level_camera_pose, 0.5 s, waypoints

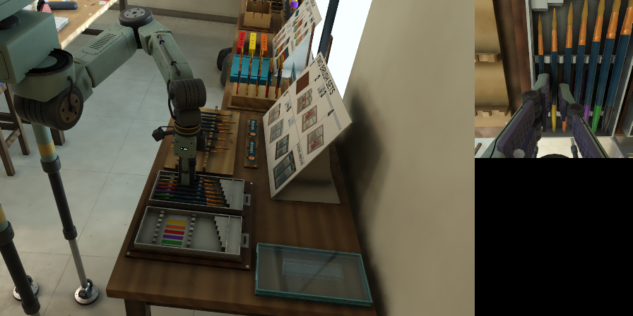R -72 677 784, 0 100 -2, -6 -2 -100, 11. Base. Camera 1517, 6 61 79, 100 -10 0
R482669446500600498494498400011 B500500500

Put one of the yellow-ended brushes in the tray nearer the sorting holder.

R482663448
